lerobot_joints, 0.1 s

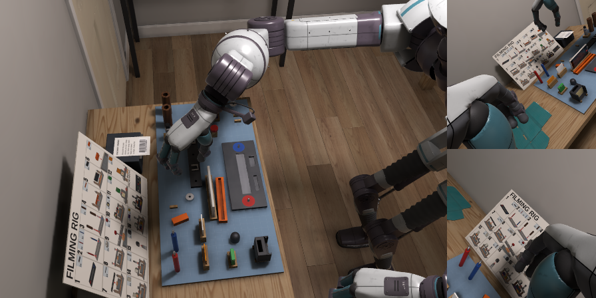R joints 109 15 -61 90 50 -88 43, 823 118 281, 4 1 -100, 93 36 4, 50, tips 22 20 154, 34 90 155, 9 93 155. L joints 88 112 -50 122 109 -52 -6, 508 523 301, 6 -2 -100, -94 34 -6, 50, tips 22 -20 154, 34 -89 155, 9 -93 154. Torso joints 404. Base. Camera 828 759 1167, -9 -60 -79, -99 13 1
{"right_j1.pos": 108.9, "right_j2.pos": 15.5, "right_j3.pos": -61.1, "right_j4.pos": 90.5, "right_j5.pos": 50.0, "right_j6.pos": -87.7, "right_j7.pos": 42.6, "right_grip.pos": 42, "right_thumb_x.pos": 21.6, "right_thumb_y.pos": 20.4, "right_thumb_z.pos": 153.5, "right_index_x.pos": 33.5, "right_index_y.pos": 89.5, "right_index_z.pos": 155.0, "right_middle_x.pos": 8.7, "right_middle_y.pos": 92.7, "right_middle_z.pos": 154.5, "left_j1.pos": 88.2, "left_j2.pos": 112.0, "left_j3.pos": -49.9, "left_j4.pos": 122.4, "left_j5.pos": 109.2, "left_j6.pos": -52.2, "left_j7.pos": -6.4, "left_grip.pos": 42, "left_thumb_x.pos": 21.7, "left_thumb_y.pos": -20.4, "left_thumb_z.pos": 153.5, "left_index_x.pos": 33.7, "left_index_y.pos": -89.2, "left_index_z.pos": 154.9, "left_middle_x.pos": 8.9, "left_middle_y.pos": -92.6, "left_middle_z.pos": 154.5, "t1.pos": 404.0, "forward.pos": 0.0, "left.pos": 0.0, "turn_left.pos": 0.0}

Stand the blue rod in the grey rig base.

{"right_j1.pos": 106.4, "right_j2.pos": 12.9, "right_j3.pos": -63.0, "right_j4.pos": 85.8, "right_j5.pos": 49.5, "right_j6.pos": -79.8, "right_j7.pos": 36.6, "right_grip.pos": 32, "right_thumb_x.pos": 21.6, "right_thumb_y.pos": 29.4, "right_thumb_z.pos": 153.5, "right_index_x.pos": 33.5, "right_index_y.pos": 85.0, "right_index_z.pos": 154.9, "right_middle_x.pos": 8.7, "right_middle_y.pos": 87.7, "right_middle_z.pos": 154.5, "left_j1.pos": 89.4, "left_j2.pos": 108.1, "left_j3.pos": -56.9, "left_j4.pos": 118.3, "left_j5.pos": 113.6, "left_j6.pos": -48.6, "left_j7.pos": -20.6, "left_grip.pos": 32, "left_thumb_x.pos": 21.7, "left_thumb_y.pos": -29.3, "left_thumb_z.pos": 153.5, "left_index_x.pos": 33.7, "left_index_y.pos": -84.8, "left_index_z.pos": 154.9, "left_middle_x.pos": 8.9, "left_middle_y.pos": -87.7, "left_middle_z.pos": 154.5, "t1.pos": 405.1, "forward.pos": 0.0, "left.pos": 0.0, "turn_left.pos": 0.0}
